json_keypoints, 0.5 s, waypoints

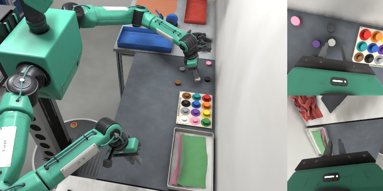R 511 -339 152, 42 1 -91, -91 -1 -42, 20. L 721 285 68, 34 0 -94, 0 -100 0, 44. Base. Camera 637 -817 1092, -13 65 -75, 98 19 0
{"right": {"points": [460.5, -339.3, 260.2, 529.5, -338.5, 160.1, 493.4, -338.9, 143.1]}, "left": {"points": [680.0, 285.2, 180.3, 721.1, 252.7, 67.7, 721.3, 316.8, 67.4]}, "base": [0.0, 0.0, 0.000]}

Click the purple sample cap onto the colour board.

{"right": {"points": [460.5, -339.3, 260.3, 529.5, -338.4, 160.1, 493.4, -338.8, 143.1]}, "left": {"points": [675.2, 350.8, 160.0, 716.3, 318.4, 47.3, 716.4, 382.5, 47.2]}, "base": [0.1, 0.2, 0.000]}
